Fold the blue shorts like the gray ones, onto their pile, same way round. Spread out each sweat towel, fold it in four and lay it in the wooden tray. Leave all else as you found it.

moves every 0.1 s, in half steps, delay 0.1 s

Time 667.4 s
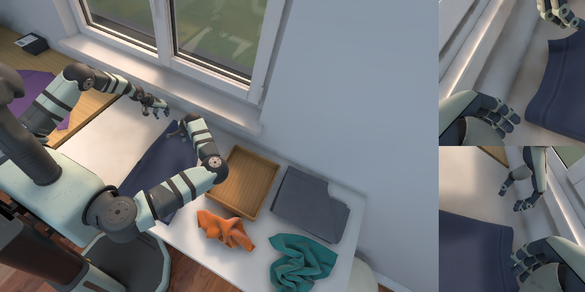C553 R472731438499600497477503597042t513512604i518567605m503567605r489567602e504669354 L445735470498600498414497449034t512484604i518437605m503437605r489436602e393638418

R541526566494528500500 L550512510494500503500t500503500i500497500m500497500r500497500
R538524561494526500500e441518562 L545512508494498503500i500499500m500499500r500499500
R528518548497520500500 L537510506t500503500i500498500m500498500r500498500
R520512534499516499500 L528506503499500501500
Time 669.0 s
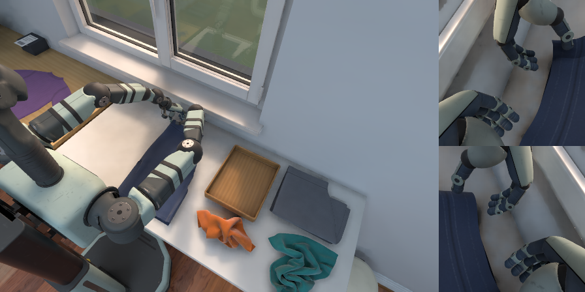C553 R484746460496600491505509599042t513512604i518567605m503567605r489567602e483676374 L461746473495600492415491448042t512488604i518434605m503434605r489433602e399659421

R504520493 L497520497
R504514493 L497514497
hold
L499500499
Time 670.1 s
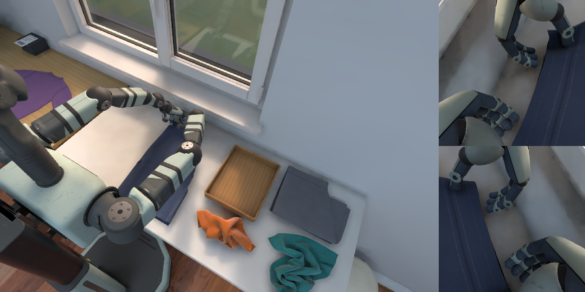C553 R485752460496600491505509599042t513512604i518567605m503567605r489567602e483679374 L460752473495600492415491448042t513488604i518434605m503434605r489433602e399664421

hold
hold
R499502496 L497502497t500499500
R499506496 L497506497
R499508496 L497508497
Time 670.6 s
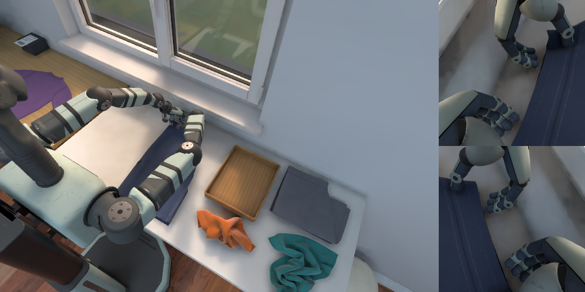C553 R484752460496600491505509599042t513512604i518567605m503567605r489567602e483679374 L460752473495600492415491448042t513488604i518434605m503434605r489433602e399664421

R499508496 L497508497
R499508496 L497508497
R499510496 L499510499
L499510499t500500501
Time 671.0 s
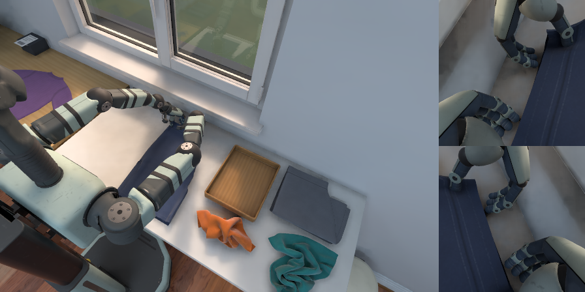C553 R484753460497600492505508600042t513512604i518566605m503567605r489567602e483680374 L460753473495600493415492448042t513488604i518434605m503434605r489433602e399665422

hold
hold
R499510493497500500500t500502500i500499500m500499501r500498500 L494508497499500501500t500498500i500501500m501501500r500501500
R497510492496500501500t500506500i500497500m500499500r500495500 Lt500494499i500503500r500504500
R499510490t501518497i500490498m500496499r500494500 L493508496499500501500t501482497i499510499m500505499r500506500
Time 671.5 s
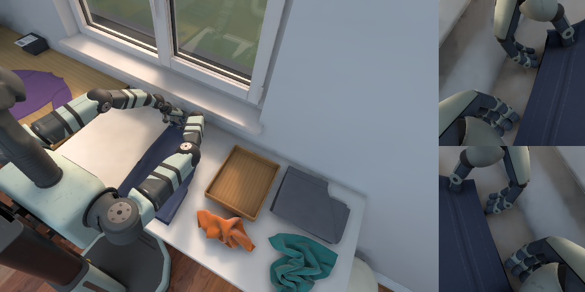C553 R484753460497600492505508600042t513512604i518566605m503566605r489567602e482680374 L460753473494600492415491448042t513488605i518434605m503434605r489433602e399666422

R497510489494500500500t502527493i499485497m500492498 L493508496499500501500t499497500i500502500m500503500r500502500
R497508489494500500500t504539484i499478494m501487497r500496500 L494508494497500503500t499497500i500502500m500501500r500503500
Rt504537482i499479493m501487497r500495500 L496508496t501484496i500509498m500505499r500505500
R500506494497500500500t502522490i500485495m500490498r500494500 L494508497499500501500t503471489i499518495m500509497r500506500
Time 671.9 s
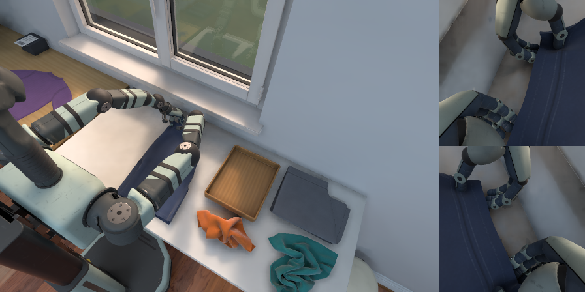C553 R484753458496599489505511599012t514532600i517554603m503559603r489561602e482680374 L460753473493599491415489448031t513482604i518439605m503437605r489437602e399666422

R499504490496500501500t501508498i500490498m500494500r500493500 L492506494500502503500t504463483i499522493m500512497
R499504490494500500500t500502501i500493499m500498501r500494500 L494506494499502504500t503471486m500510497r500504500
Rt499498502i500494499m500498501r500495500 L496502496t501488495i500509497m500507499r500505500
R497506492t499496503i500495500r500496500 Lt500496500i500506499m500503501r500506500
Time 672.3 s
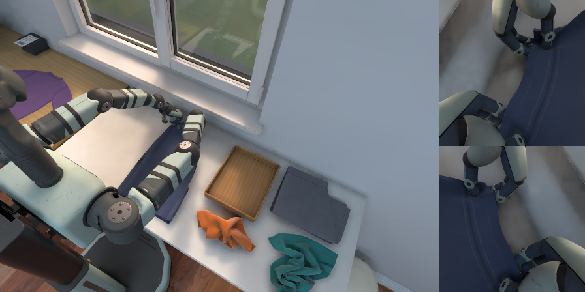C553 R484753458496599487505513599001t515539599i517552604m504553603r489553602e481680375 L459754473490599491415487449000t515460598i517451602m503447602r489444602e399666422

Rt499494503i500497500m500499501r500497500 Lt499502502i500504500m500501501r500505500
Rt499493503i500498500r500497500 Lt499504503i500503500m500501501r500505500
Lt499506503i501502500
Rt499494502i500499500r500498500 Lt499507504m500500501r500503500
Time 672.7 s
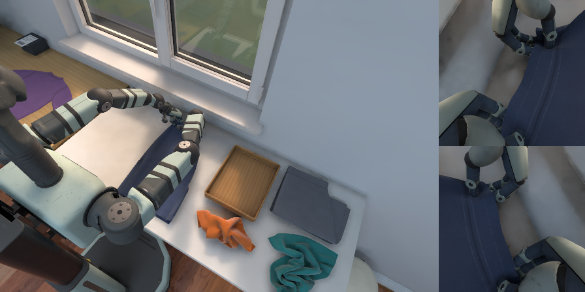C553 R484753458496599487505513599004t514536601i517551604m504552605r489549602e481680375 L459754472490599490415487449000t514461599i517451604m503448604r489450602e399666422

Rt499494502 Li500501501
Rt499494502i501500500 Lt499506503i500500501
Rt499494502 Lt499506502
R499508490t499493502i500502500m500501500r500502500 Lt499507502i500498500r500499500
Ri500501501m500500501r500505500 L494506494t499508502r500497500
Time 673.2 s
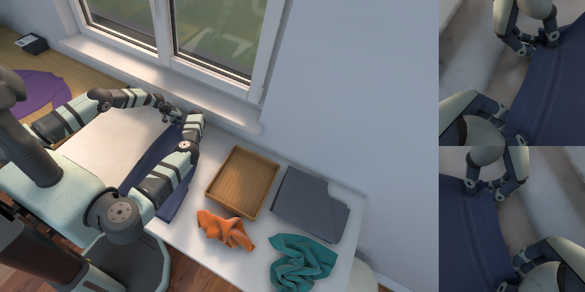C553 R484753458496599487505513599005t514534602i518550604m504552605r489548602e481680375 L459754473490599490415487449002t514465602i517451605m503448605r489453602e399665422

R499508490t499497501r500501500 Li500497501r500495500
R499508490t500506499i500495499m500497499r500499500 L494506494t499506502i500499501r500499500
R500508489t502519492i499487495m500493497r500497500 L493506496m500501501
R500508489t504531481i499479490m500488494 L492506494t500493498i500505498m500503499r500504500
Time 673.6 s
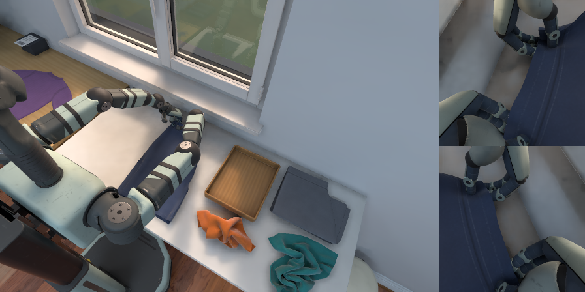C553 R484753457496599487505513599004t514534602i518550605m504552605r489549602e482679374 L458753472490599491415487449004t514466602i517451605m503448605r489449602e399665421

Rr500498500 Lt502481491i500512495m501507497
Rt503525484i499481491m501490496 L494506497t503474486i499517492m501509496r500503500
Rt503522487i499481492m501493497r500498500 Lt502478488i499515494
Rt504527482i498477489m501491496 Lt504471481i499520490m500510495
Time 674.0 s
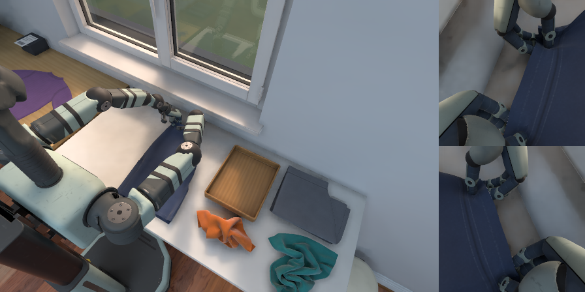C553 R484753457496599487505513599000t515540600i520550605m503548604r489547602e483679374 L458754472490599490415487449000t514462601i517452604m504451604r489453602e399664421

Rt503528481m501489495r500498500 Lt505470479i500521489m500511495r500502500
Rt503528480r500498500 Li499522488
Ri495477488m501489495 Lt505470478m501511495r500502500
Rt505527480 Lt505470478i499523488m501511495
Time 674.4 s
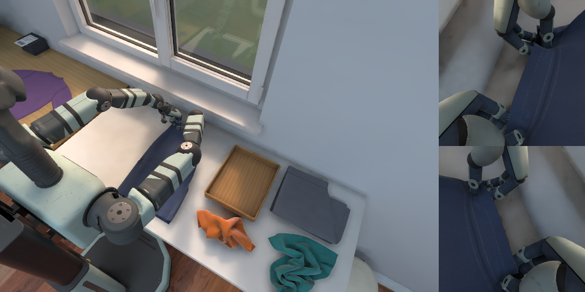C553 R484753457496599487505513599000t514542600i519549605m505548604r489545602e483679374 L458754472490599490415487449000t515460601i518452604m503453604r489455602e399665421

Ri497476488 Lr500502500
Rm499489495
Rr500499500 Lt504469478i498524488
Rt505528480i497476487 Lm500511494
R501506493m501489495 L497502497
R501500493i498475487 L496498496500498500500t504468477i498525487m501512494r500501500
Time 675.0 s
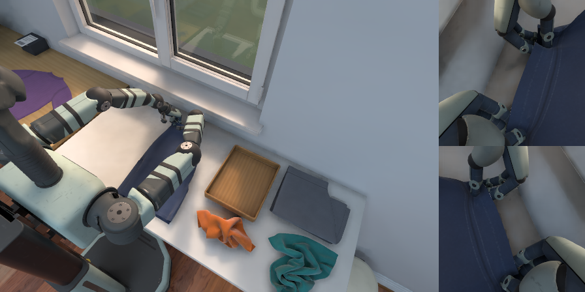C553 R484753457496599487505513599000t513542600i518549605m502547604r489544603e483679374 L458754472490599490415487449000t515460601i518453605m503453604r489457602e399665421

R500494494501500499500r500499500 L496492496501498499500
R499486493504500496500 L497482494506500497500
R497476492507500496500m502488495 L497472494507500496500i498526486r500502500
R497468492507500496500t506528479r500499500 L499468493507500496500
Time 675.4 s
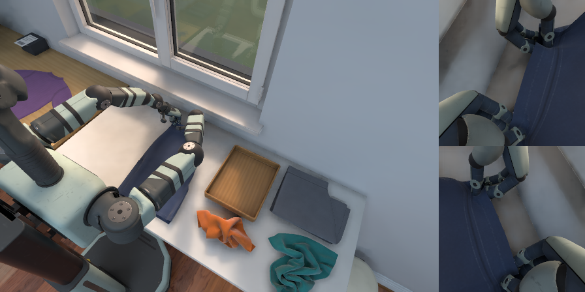C553 R484752456497599488505512599000t513542600i518549605m502547604r489544603e485678372 L458752472491599492415488449000t516458601i518452606m505457603r489457603e400661421

R496468493507500496500 L499468493507500496500
R494470494507500496500t505529479m499488494e514496489 L497470494507500496500
R496472496507500496500i497474486 L497472494507500496500i498527485
R496474496507500496500 L496472496507500496500
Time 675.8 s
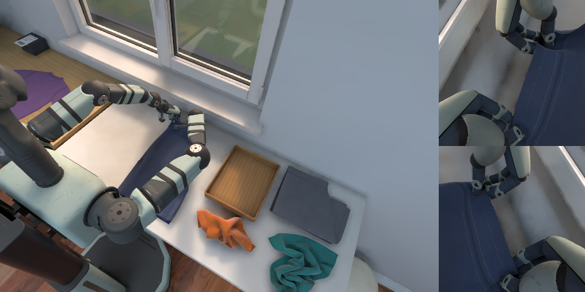C553 R483745456500600494505506600000t514542600i519549605m505547605r489543603e491676368 L458746471495600497415494448000t516458601i518452606m505457603r489459603e400653418

R496478496506500497500i498473486r500499499 L496478496506500497500
R497482497504500499500 L499482496
R497488497m503489494r500499500 L499488496501500499500
Rt506529479 Lm499508496
